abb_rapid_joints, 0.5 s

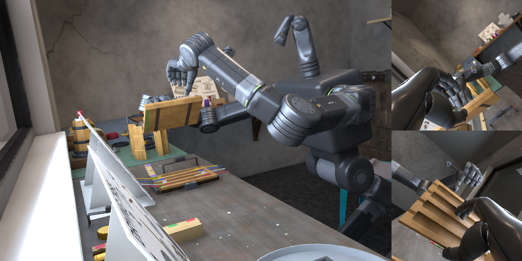R joints 80 36 -44 71 142 -76 -64, 558 -102 215, -7 78 -62, -6 62 78, 67, tips 15 7 125, 23 89 125, 6 89 125, -10 43 56, -22 42 51. L joints 101 28 -50 82 120 -67 -32, 515 -7 323, 6 -56 -83, 1 83 -56, 34, tips 15 -23 124, 21 -72 125, 4 -71 125, -12 -72 122, -28 -74 109. Torso joints 170. Base. Camera 793 1083 390, -26 -95 -18, -95 28 -12
T_ROB_R: MoveAbsJ [80.4,35.6,-43.5,70.7,142.2,-75.9,-64.2], vmax, fine, tool0;
T_ROB_R: g_MoveTo 66.6;
T_ROB_R: Set_thumb [15.1,7.4,124.6];
T_ROB_R: Set_index [23.2,88.8,125.3];
T_ROB_R: Set_middle [6.0,89.1,124.9];
T_ROB_R: Set_ring [-10.1,43.4,55.6];
T_ROB_R: Set_little [-22.1,41.9,51.0];
T_ROB_L: MoveAbsJ [101.2,27.8,-50.0,82.3,120.5,-67.1,-32.0], vmax, fine, tool0;
T_ROB_L: g_MoveTo 33.8;
T_ROB_L: Set_thumb [14.8,-22.7,124.4];
T_ROB_L: Set_index [21.2,-71.6,125.4];
T_ROB_L: Set_middle [4.2,-71.4,125.0];
T_ROB_L: Set_ring [-12.5,-71.8,121.6];
T_ROB_L: Set_little [-27.9,-74.2,109.3];
Set_torso [170.0];
Set_base [0.0,0.0,0.0];

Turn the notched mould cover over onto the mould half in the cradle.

T_ROB_R: MoveAbsJ [80.4,35.6,-43.5,71.1,142.1,-75.5,-64.0], vmax, fine, tool0;
T_ROB_R: g_MoveTo 51.7;
T_ROB_R: Set_thumb [18.1,55.4,111.6];
T_ROB_R: Set_index [21.6,62.0,122.2];
T_ROB_R: Set_middle [6.2,64.6,119.9];
T_ROB_R: Set_ring [-10.2,43.6,55.4];
T_ROB_R: Set_little [-21.7,41.9,51.1];
T_ROB_L: MoveAbsJ [101.0,28.2,-49.9,82.5,120.5,-67.2,-32.0], vmax, fine, tool0;
T_ROB_L: g_MoveTo 33.9;
T_ROB_L: Set_thumb [14.9,-22.5,124.4];
T_ROB_L: Set_index [21.1,-72.0,125.3];
T_ROB_L: Set_middle [3.5,-71.8,125.4];
T_ROB_L: Set_ring [-12.5,-71.7,121.6];
T_ROB_L: Set_little [-27.7,-74.1,109.7];
Set_base [-0.1,0.0,0.0];
